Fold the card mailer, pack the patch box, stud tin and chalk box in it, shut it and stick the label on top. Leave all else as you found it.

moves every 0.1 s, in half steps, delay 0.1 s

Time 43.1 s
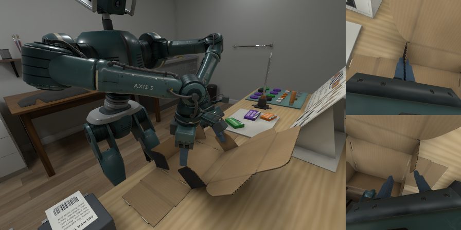C524 R507578347490598515471511405055e438506336 L545590385542582462433500426002e551504463

R520500462499542523500
R515504470500532516500
R514504472500530516500
R511508479499526515500
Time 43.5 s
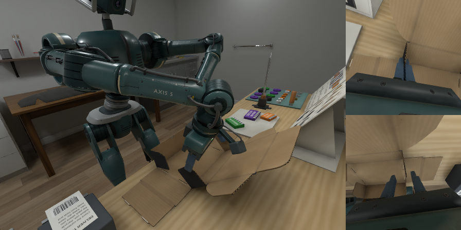C524 R511578339478595521441504419040e451510346 L545590385542582462433500426002e551504463

R501526494498516509500
R492544508
R489554513
R491548513500500500460e493516496
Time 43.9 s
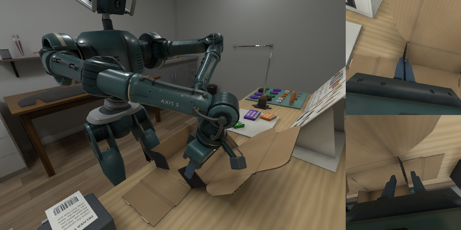C524 R510584339474594523433500426040e456516352 L545590385542582462433500426002e551504463

R494530508
hold
hold
hold
